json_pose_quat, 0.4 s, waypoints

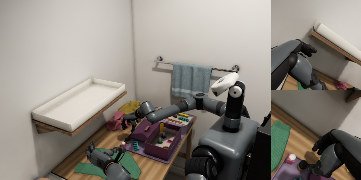R 656 9 127, 13 4 -99, 97 18 13, 36, tips 16 20 123, 26 73 125, 6 73 124, -13 40 66. L 457 359 311, 58 -77 -28, -81 -57 -10, 96, tips 17 13 122, 29 -106 123, 6 -107 125, -18 -107 121. Base. Camera -204 837 974, 62 -65 -43, -74 -67 -4
{"right": {"position": [0.656, 0.009, 0.127], "rotation": [0.036, 0.637, 0.768, 0.055], "gripper": 0.036, "thumb": [0.016, 0.020, 0.123], "index": [0.026, 0.073, 0.125], "middle": [0.006, 0.073, 0.124], "ring": [-0.013, 0.040, 0.066]}, "left": {"position": [0.457, 0.359, 0.311], "rotation": [0.240, 0.698, -0.394, 0.548], "gripper": 0.096, "thumb": [0.017, 0.013, 0.122], "index": [0.029, -0.106, 0.123], "middle": [0.006, -0.107, 0.125], "ring": [-0.018, -0.107, 0.121]}, "base": [0.000, 0.000, 0.000]}

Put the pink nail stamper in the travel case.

{"right": {"position": [0.665, 0.056, 0.076], "rotation": [0.001, 0.556, 0.831, 0.001], "gripper": 0.037, "thumb": [0.017, 0.020, 0.123]}, "left": {"rotation": [0.241, 0.698, -0.394, 0.548]}}
